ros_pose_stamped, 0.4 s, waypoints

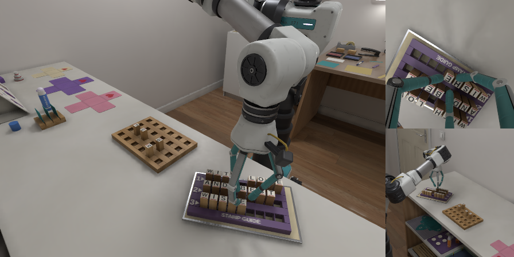R 622 109 78, 3 0 -100, 46 -89 1, 27, tips 0 -20 199, 18 10 199, -18 10 199. Base. Camera 950 221 477, -66 -51 -56, -61 79 0
pose: {position: {x: 0.6216, y: 0.1092, z: 0.0775}, orientation: {x: 0.972, y: 0.235, z: 0.016, w: 0.002}}
gripper: {position: 0.0273}
thumb: {thumb_x: 0.0000, thumb_y: -0.0198, thumb_z: 0.1992}
index: {index_x: 0.0178, index_y: 0.0098, index_z: 0.1994}
middle: {middle_x: -0.0176, middle_y: 0.0098, middle_z: 0.1991}
base: {forward: 0.0000, left: 0.0000, turn_left: 0.000}

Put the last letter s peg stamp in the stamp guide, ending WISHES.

pose: {position: {x: 0.6084, y: 0.0211, z: 0.0939}, orientation: {x: 0.884, y: 0.467, z: 0.012, w: 0.003}}
gripper: {position: 0.0277}
thumb: {thumb_x: 0.0000, thumb_y: -0.0190, thumb_z: 0.1992}
index: {index_x: 0.0178, index_y: 0.0099, index_z: 0.1994}
middle: {middle_x: -0.0177, middle_y: 0.0097, middle_z: 0.1995}
base: {forward: 0.0000, left: 0.0001, turn_left: 0.000}
